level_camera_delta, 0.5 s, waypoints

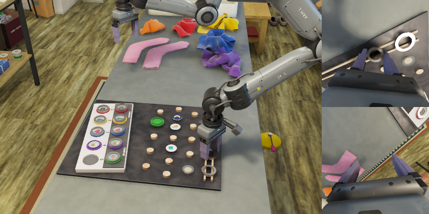R -156 622 1484, 0 100 0, -69 0 -73, 94. L 162 825 953, 0 100 0, -71 0 -70, 47. Base. Camera 859, 0 56 83, 100 1 0

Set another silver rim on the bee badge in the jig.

R500500500 L497488500500500500490 B500500500
